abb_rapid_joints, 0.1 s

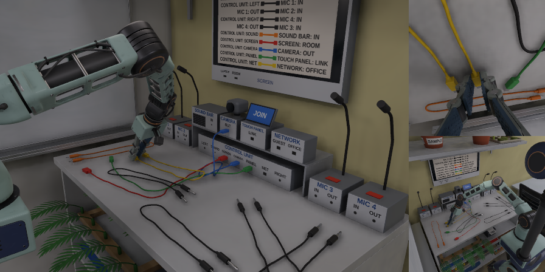R joints 7 70 51 79 -20 38 -68, 551 379 844, -8 56 -82, -99 -13 1, 14. Torso joints 368. Base. Camera -4 -707 1309, 59 74 -32, 78 -62 0
MoveAbsJ [7.1,70.4,50.6,79.2,-20.4,37.8,-68.1], vmax, fine, tool0;
g_MoveTo 14.4;
Set_torso [368.1];
Set_base [0.0,0.0,0.0];

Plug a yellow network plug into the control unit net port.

MoveAbsJ [7.1,70.3,50.6,79.3,-20.4,37.8,-68.1], vmax, fine, tool0;
g_MoveTo 0.0;
Set_base [0.2,0.0,0.0];
